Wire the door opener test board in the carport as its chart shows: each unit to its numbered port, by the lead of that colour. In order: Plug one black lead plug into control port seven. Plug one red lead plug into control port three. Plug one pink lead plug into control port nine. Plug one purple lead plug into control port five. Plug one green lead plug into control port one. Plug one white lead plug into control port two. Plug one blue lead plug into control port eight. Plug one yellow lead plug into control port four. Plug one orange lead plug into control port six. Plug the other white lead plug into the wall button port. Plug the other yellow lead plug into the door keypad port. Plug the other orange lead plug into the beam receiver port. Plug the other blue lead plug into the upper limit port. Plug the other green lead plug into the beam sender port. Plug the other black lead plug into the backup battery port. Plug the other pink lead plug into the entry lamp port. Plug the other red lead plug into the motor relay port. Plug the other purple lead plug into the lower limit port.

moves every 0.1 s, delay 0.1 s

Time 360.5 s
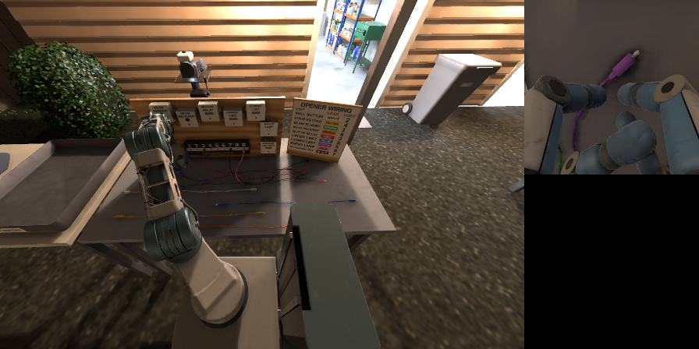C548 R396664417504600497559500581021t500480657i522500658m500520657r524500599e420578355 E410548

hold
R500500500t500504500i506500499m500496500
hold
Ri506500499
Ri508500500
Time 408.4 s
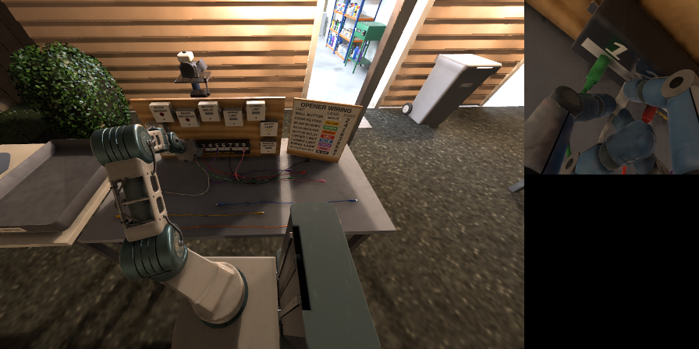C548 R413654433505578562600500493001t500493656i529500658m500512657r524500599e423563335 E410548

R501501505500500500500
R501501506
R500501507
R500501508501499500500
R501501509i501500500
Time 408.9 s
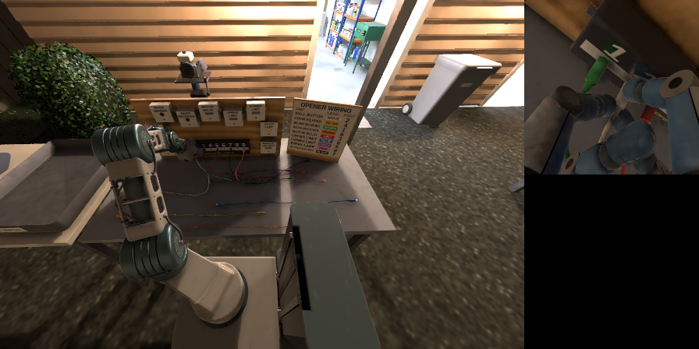C548 R413654434505578562600500493000t500493656i528500657m500513657r524500599e423563336 E410548

R501500509
R501500509i501500501
hold
hold
R501500505
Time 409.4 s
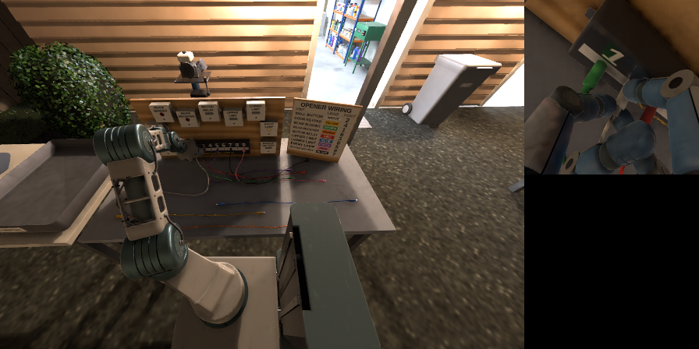C548 R413654435504578563600500494000t500493656i528500657m500513657r524500599e423563336 E410548

R501500503
R501500501
R501500500
R501500500
Ri499500499
R501500500500500500500i498500499
hold
Rt500490502i497500499m500506500
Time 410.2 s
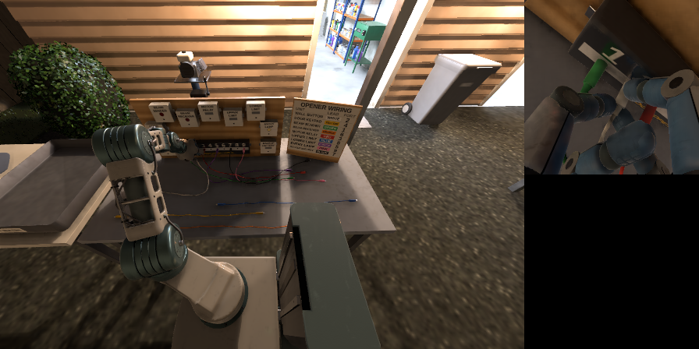C548 R413654434504577563600500494001t500493656i529500658m500513657r524500599e423563335 E410548

Rt500491499i496500499
Rt500491499m500506500
R500501500t500489500i497500499m500505500
Rt500494502m500502500
Rt500492504i499500500
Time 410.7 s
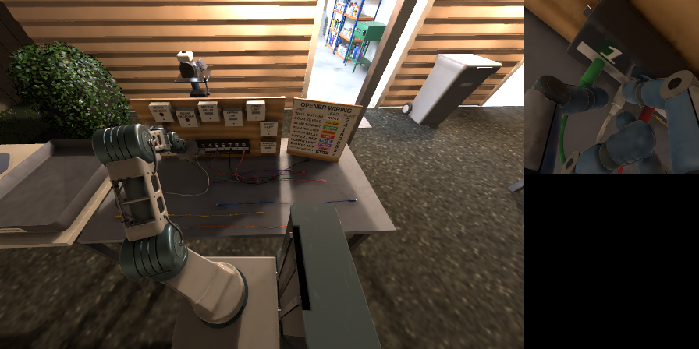C548 R413654434504577563600500494020t500481655i527500657m500520657r524500599e423563335 E410548

Rt500493505i502500501m500499500
Rt500494505i503500501
Rt500497504i504500501
Rt500499501
Rt500502498i501500500
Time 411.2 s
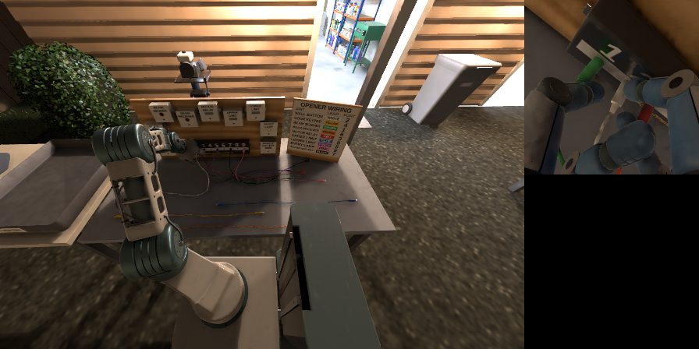C548 R413654434504577563600500494023t500477661i530500658m500519657r524500599e423563335 E410548

Rt500502496i499500500
Rt500500496i497500500
Rt500499496i497500499
Rt500500499i496500499
R499497498t500500502
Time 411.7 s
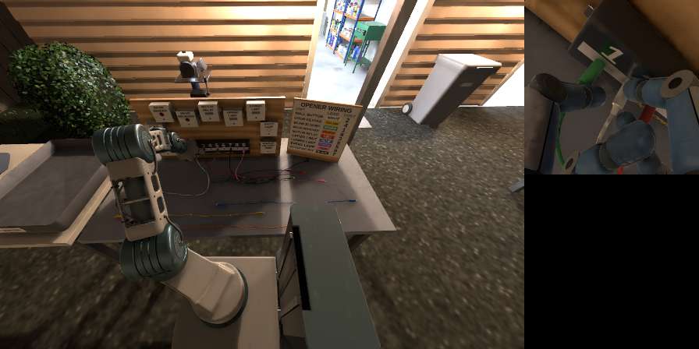C548 R413654434504577563600500494021t500479655i528500658m500519657r524500599e423563335 E410548

R499493493
R501484486500499500500t500500502i499500499
R503474477499497500500i502500500
R509472470496492500500t500501500m500501501
R516477467492483500500i502500501
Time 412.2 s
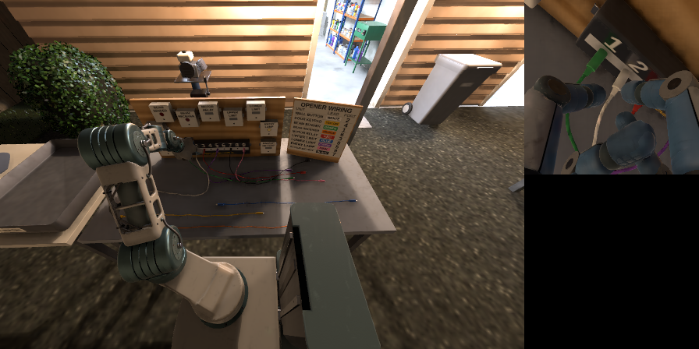C548 R413646426501578563600500498021t500479658i527500657m500519657r524500599e425558328 E410548

R524484469489477499500
R527489471488474498500
R526493472488474497500
R526495473488474497500
R527497473489473496500
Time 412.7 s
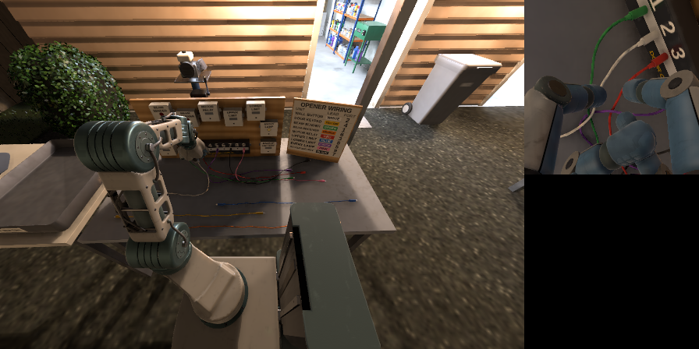C548 R426639409482588543592499540021t500480657i528500658m500520658r524500599e438549318 E410548

R527498473489473494500
R525499473490474493500
R524499474491474492500
R525501473491473492500
R525502473492473491500
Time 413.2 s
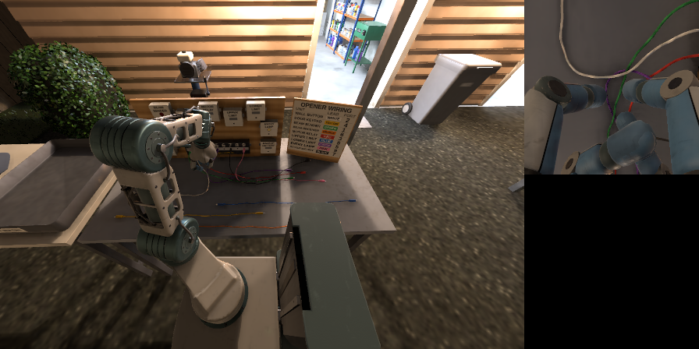C548 R439638394479596518562499578021t500480657i528500658m500520658r524500599e445547318 E410548

R524505472494474490500
R523508472495474489500
R523512471495474488500
R523516471496474488500
R521522475498477489500
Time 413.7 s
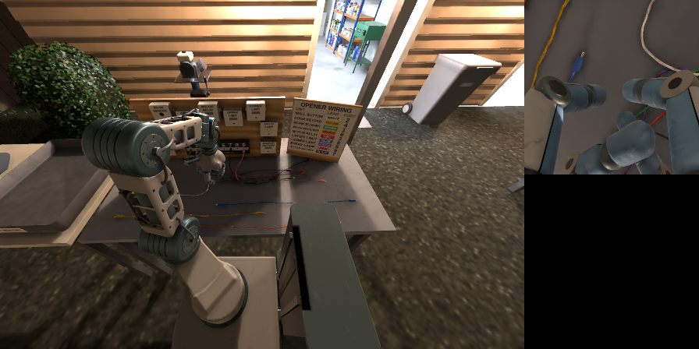C548 R452643378494600502518500598021t500480657i528500658m500520658r524500599e445546314 E410548

R517530481499482491500
R512534487499489494500
R507533493500494497500
R504528497
R502521499500499499500
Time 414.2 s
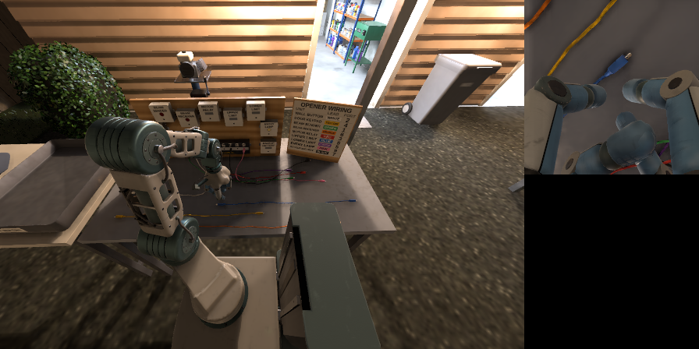C548 R459659371504600500494500600021t500480657i528500658m500520658r524500599e445547316 E410548

R501513500500500499500
R500506500
hold
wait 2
Rt500504500i507500499m500496500
hold
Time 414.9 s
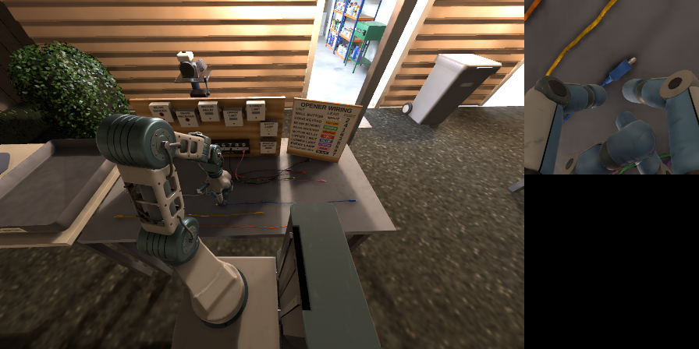C548 R459664371505600500494500600021t500480657i528500658m500520658r524500599e445548320 E410548

Ri508500500
Ri510500501
Rm500499500
Ri506500500
hold
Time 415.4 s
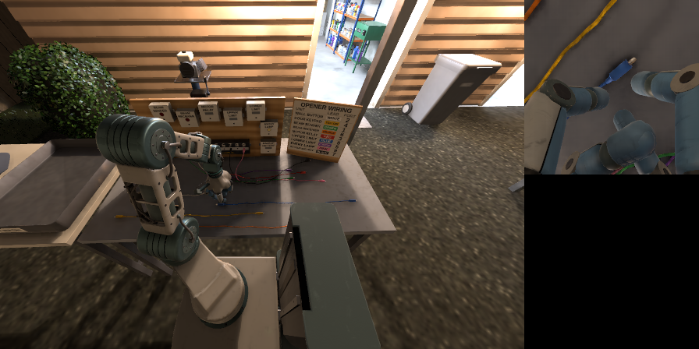C548 R459664371505600500494500600014t500484657i540500658m500516658r524500599e445548320 E410548

hold
hold
R500504497500501500500
R499510494500502500500e497503502
R498514493500502500500
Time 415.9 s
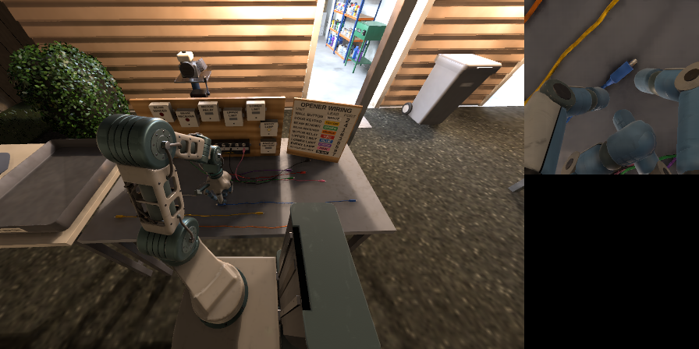C548 R460665370505600500495500600013t500484657i543500657m500516658r524500599e445548321 E410548

R498514493500502500500
R499511497500502500500
R499508499
R498505499
R499503499
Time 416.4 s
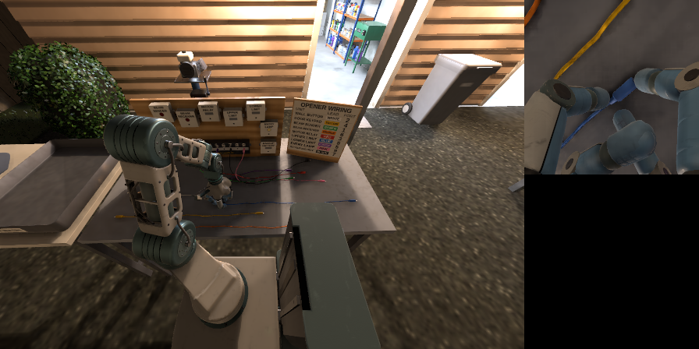C548 R459672368505600500498500600013t500484657i543500657m500516658r524500599e445550324 E410548

R500502500
hold
hold
Ri499500501
Ri498500501
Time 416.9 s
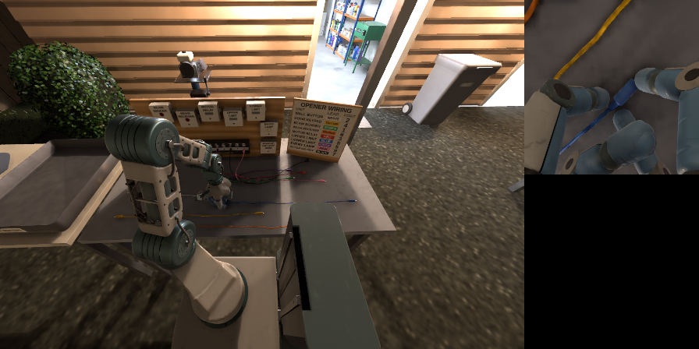C548 R459672368505600500498500600013t500484657i544500657m500516658r524500599e445550324 E410548

hold
Ri497500500
Rt500504500i499500499m500495498
Ri500500499
Rt500505499i502500499m500495498
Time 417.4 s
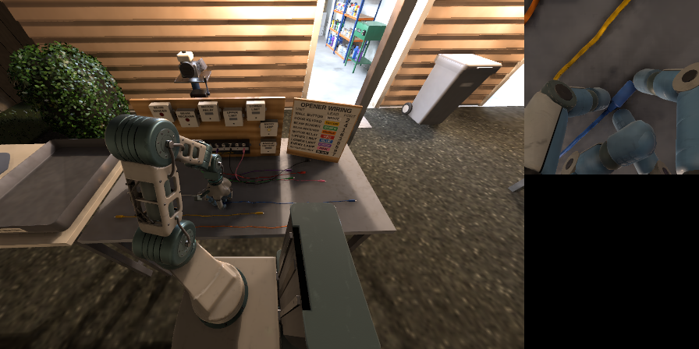C548 R459672368505600500498500600009t500486657i542500658m500514657r524500599e445550324 E410548

Rt500506498i503500499m500495498
Rt500506498i502500500m500495498
Rt500506498i500500501
Rt500507497
Ri499500500m500494497
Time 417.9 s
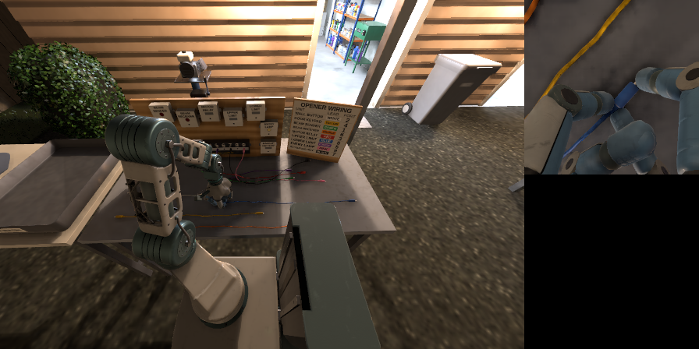C548 R459672368505600500498500600003t500490657i544500658m500512656r524500599e445550324 E410548

hold
Ri499500500
hold
hold
R500496500
R500492500
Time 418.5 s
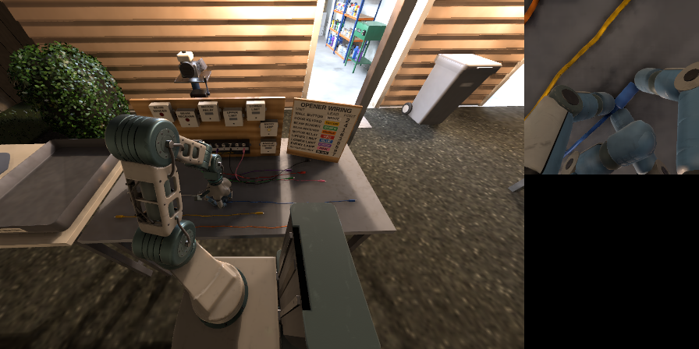C548 R459672368505600500498500600002t500491657i543500658m500512656r524500599e445550324 E410548

R500488500
R500485500
R500486500
R500490500
hold
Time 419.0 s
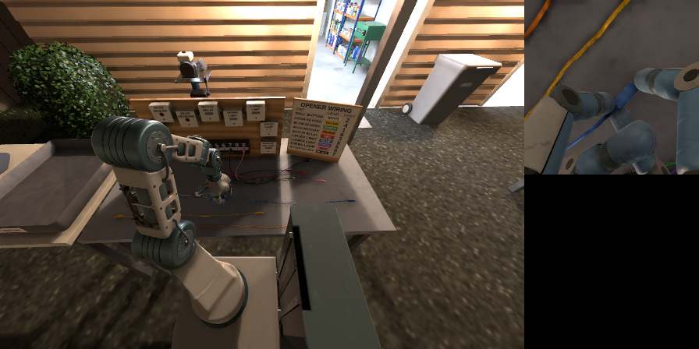C548 R459665368505600500498500600002t500491657i543500658m500512656r524500599e444548319 E410548

R500499500
hold
hold
Ri491500500
hold
Ri490500500
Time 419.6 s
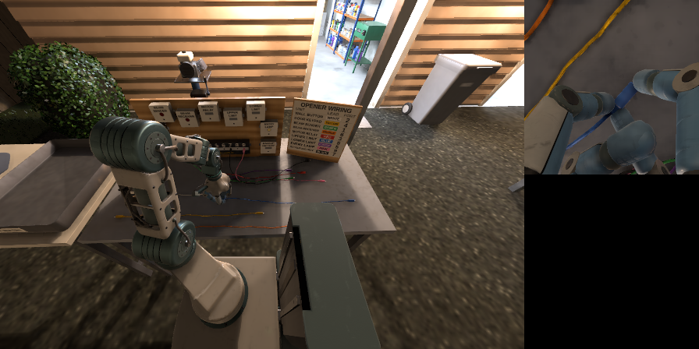C548 R459665368505600500498500600002t500491657i540500658m500512656r524500599e444548318 E410548

Ri490500499
Ri490500499
Ri491500498
hold
hold
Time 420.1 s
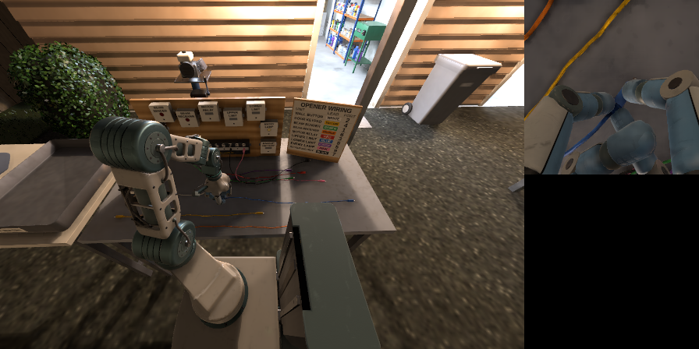C548 R459665368505600500498500600002t500491657i527500657m500512656r524500599e444548318 E410548

hold
Ri497500502
Ri494500501
Ri494500501
hold
